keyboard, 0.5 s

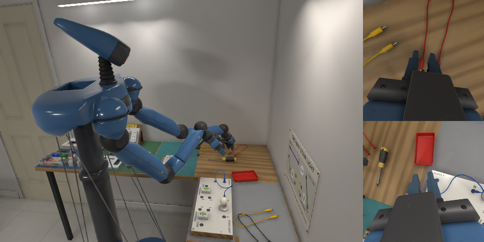R 204 676 1189, 57 81 16, 26 0 -96, 19. L 330 839 1543, 33 87 38, 75 0 -66, 23. Base. Camera 888, -2 36 93, 100 6 0

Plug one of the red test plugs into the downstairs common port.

R> z73 L> a9 f29 s14 e1
